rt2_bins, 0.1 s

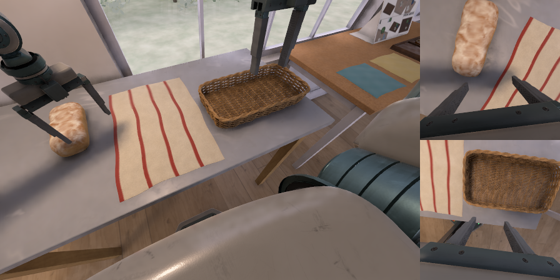R 416 -331 232, -14 0 -99, 0 -100 0, 82. L 556 208 87, 0 0 -100, 57 -82 0, 127. Base. Camera 120 -29 453, 51 -22 -83, -40 -92 0

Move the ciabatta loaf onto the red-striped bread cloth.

0 128 128 128 128 128 128 92 135 136 127 128 128 117 1 128 128 128
